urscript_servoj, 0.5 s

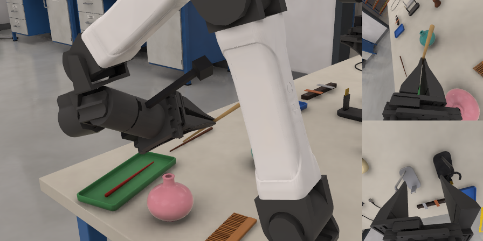R joints 1 27 73 83 91 0, 398 -296 916, -4 -2 -100, -2 100 -2, 75. L joints -24 16 111 73 31 16, 337 256 930, 19 -85 -49, -69 24 -69, 4. Camera -254 651 1206, 81 -47 -36, -52 -85 -5
servoj([0.0241, 0.4728, 1.2665, 1.4428, 1.5938, 0.0053]) # right
rq_move(0) # right
servoj([-0.4147, 0.2857, 1.9303, 1.2693, 0.5421, 0.2732]) # left
rq_move(242) # left

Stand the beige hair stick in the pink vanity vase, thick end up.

servoj([-0.5487, 0.2127, 2.0431, 1.2824, 0.4578, 0.4813]) # left
rq_move(255) # left
